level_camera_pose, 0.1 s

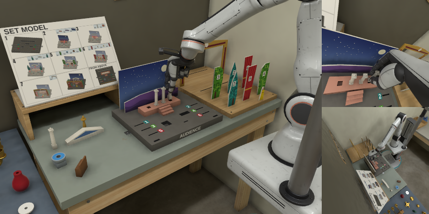R 49 516 1130, -15 99 2, -12 -3 99, 1, tips 22 54 176, 34 76 178, 9 77 178, -15 60 79, -31 59 73. Base. Camera 1436, 0 48 88, 100 -1 0
R512629532485599502488497599001t500500500i500500500m500500500r500500500l500500500 B500500500

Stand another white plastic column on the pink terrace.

R512630532487599504487494599000t501509497i499495498m500494497l501500500
